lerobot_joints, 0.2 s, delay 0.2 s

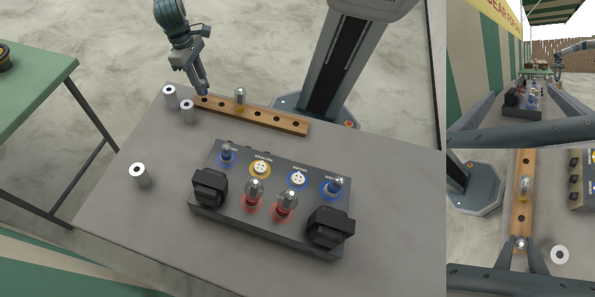R joints 99 71 -114 109 -78 65 120, 514 -389 77, -1 29 -96, 100 5 0, 28. L joints 31 39 4 82 116 -83 125, 660 339 254, 32 -94 -7, -94 -33 11, 128. Torso joints 652. Base. Camera 1045 -39 701, -47 -25 -85, -44 90 -2
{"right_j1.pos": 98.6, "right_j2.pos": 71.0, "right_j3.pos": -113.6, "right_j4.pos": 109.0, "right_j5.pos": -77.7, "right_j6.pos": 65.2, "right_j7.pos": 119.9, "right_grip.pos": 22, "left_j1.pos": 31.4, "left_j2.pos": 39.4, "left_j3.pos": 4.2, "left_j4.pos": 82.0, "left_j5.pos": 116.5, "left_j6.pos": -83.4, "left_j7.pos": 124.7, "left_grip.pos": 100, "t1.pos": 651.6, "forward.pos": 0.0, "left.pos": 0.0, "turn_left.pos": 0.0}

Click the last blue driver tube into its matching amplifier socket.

{"right_j1.pos": 100.1, "right_j2.pos": 71.3, "right_j3.pos": -113.2, "right_j4.pos": 109.2, "right_j5.pos": -76.7, "right_j6.pos": 67.1, "right_j7.pos": 120.1, "right_grip.pos": 1, "left_j1.pos": 31.5, "left_j2.pos": 39.4, "left_j3.pos": 4.2, "left_j4.pos": 82.0, "left_j5.pos": 116.5, "left_j6.pos": -83.4, "left_j7.pos": 124.8, "left_grip.pos": 100, "t1.pos": 651.3, "forward.pos": 0.0, "left.pos": 0.0, "turn_left.pos": 0.0}
